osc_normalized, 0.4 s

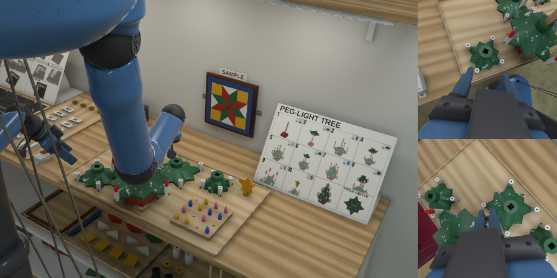R 570 -60 140, 35 40 -85, 76 -65 0, 12. L 408 196 140, 45 -38 -81, -64 -77 0, 62. Base. Camera -604 -678 989, 80 30 -52, 37 -93 4

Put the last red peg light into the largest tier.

[-0.003, 0.006, -0.015, 0.000, 0.000, 0.000, 1.00, 0.000, 0.000, 0.000, 0.000, 0.000, 0.000, -0.32, 0.000, 0.000, 0.000]
